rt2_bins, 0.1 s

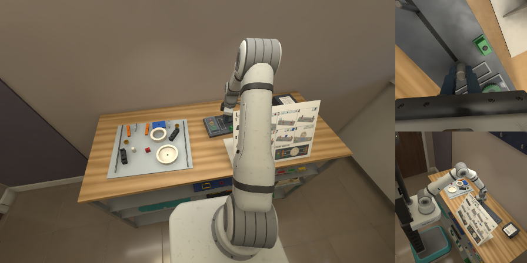R 618 -129 50, 0 0 -100, -91 40 0, 17. Base. Head -9 52. Camera -2 139 763, 61 -9 -78, -15 -99 0

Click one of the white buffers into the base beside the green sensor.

0 127 128 125 128 128 128 237 128 128 128 128 128
